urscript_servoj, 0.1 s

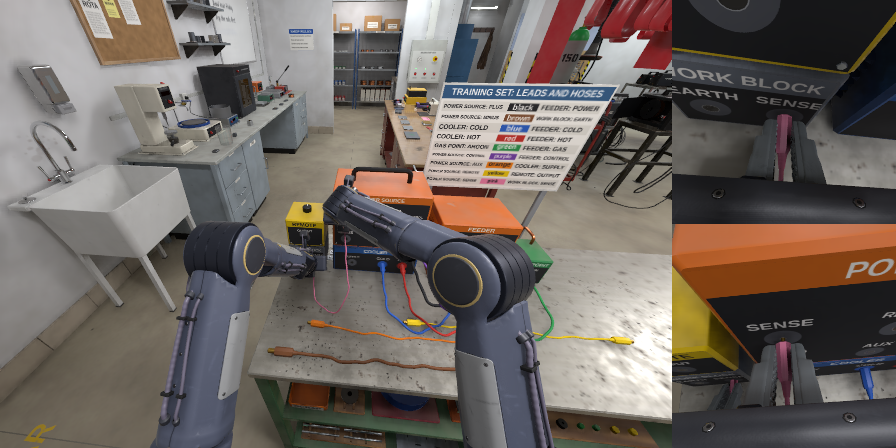R joints -33 50 -1 62 -53 47 55, 678 39 241, 70 -1 -71, -1 -100 0, 12. L joints -17 52 -19 89 -121 5 124, 680 145 51, 71 -5 -70, 0 -100 8, 12. Torso joints 511. Base. Camera 55 9 690, 80 8 -59, 10 -100 0
servoj([-0.5686, 0.8813, -0.0127, 1.0906, -0.9185, 0.8164, 0.9663]) # right
rq_move(228) # right
servoj([-0.3025, 0.9068, -0.3251, 1.5479, -2.1062, 0.0919, 2.1665]) # left
rq_move(228) # left
set_torso([0.511])
set_base([0.000, 0.000, 0.0000])

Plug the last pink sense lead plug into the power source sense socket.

servoj([-0.5646, 0.8888, -0.0197, 1.0832, -0.9311, 0.7898, 0.9730]) # right
rq_move(254) # right
servoj([-0.2920, 0.9142, -0.3119, 1.5313, -2.1136, 0.1011, 2.1671]) # left
rq_move(254) # left
